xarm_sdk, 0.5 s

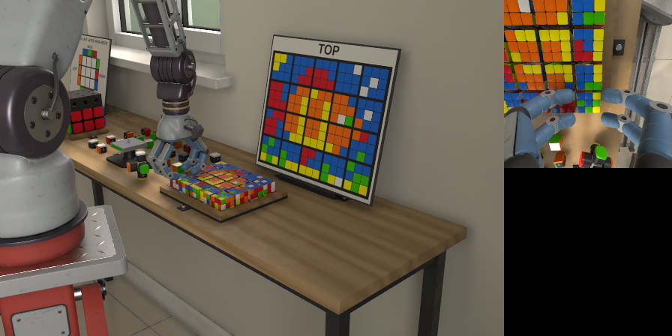R 648 -311 824, 0 0 -100, -38 92 0, 34, tips 19 -25 130, 18 25 130, -18 25 130, -18 -25 130. Base. Camera -568 -62 1286, 89 -31 -34, -34 -94 -2
arm.set_servo_cartesian([647.7, -311.3, 823.9, -179.9, 0.2, -157.5])
arm.set_gripper_position(226)
arm.move_thumb(18.7, -24.7, 130.0)
arm.move_index(18.4, 24.8, 130.0)
arm.move_middle(-18.4, 25.2, 130.0)
arm.move_ring(-18.4, -25.5, 130.3)
base.move(0.0, 0.0, 0.0)

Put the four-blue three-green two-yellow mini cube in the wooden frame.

arm.set_servo_cartesian([627.9, -337.2, 913.9, -179.9, 0.2, -157.5])
arm.set_gripper_position(264)
arm.move_thumb(18.7, -27.1, 130.0)
arm.move_index(18.4, 27.8, 130.0)
arm.move_middle(-18.4, 27.1, 130.0)
arm.move_ring(-18.4, -26.7, 130.3)
